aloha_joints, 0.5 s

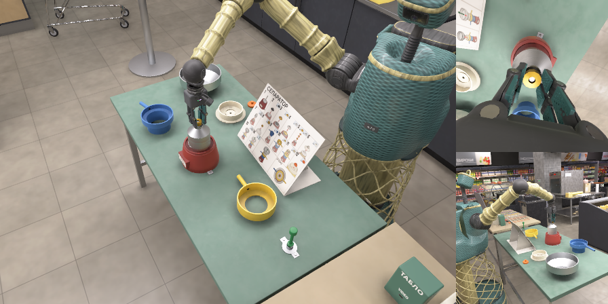R joints 162 52 4 101 -56 -69 118, 653 -564 239, 0 0 -100, 96 -27 0, 30. Torso joints 542. Base. Camera 1439 264 1192, -54 -45 -71, -65 76 0
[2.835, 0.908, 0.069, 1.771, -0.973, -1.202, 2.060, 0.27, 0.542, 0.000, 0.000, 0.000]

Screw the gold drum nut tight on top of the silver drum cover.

[2.839, 0.800, -0.029, 1.773, -0.854, -1.108, 2.607, 0.19, 0.542, 0.000, 0.000, 0.000]
